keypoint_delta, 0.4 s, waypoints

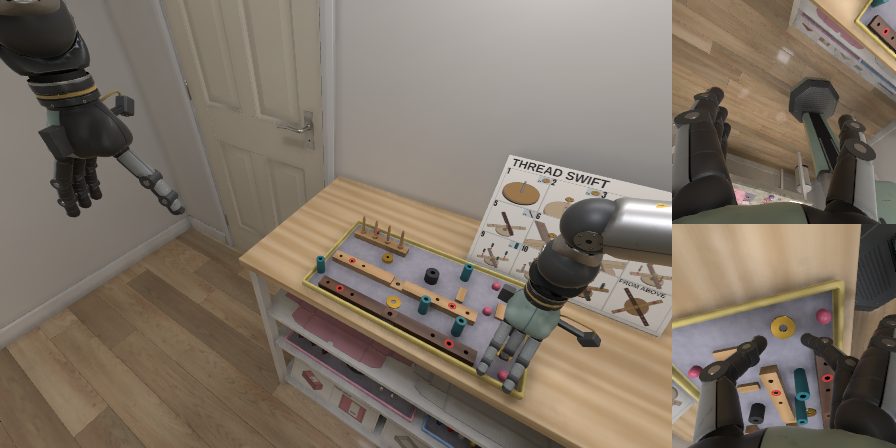R 351 567 313, 0 100 0, -66 0 -75, 39, tips 0 -29 145, 23 102 130, 0 27 146, -23 102 130. L -316 262 370, 0 100 0, 99 0 -11, 126, tips 0 76 145, 23 -74 147, 0 -74 147, -23 -74 147. Base. Camera 617, 0 64 77, 100 0 0

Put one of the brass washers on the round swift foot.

R501531499496500497502500504t500500500i500501499m500500500r500501499 L500500499500500501500500501 B500500500
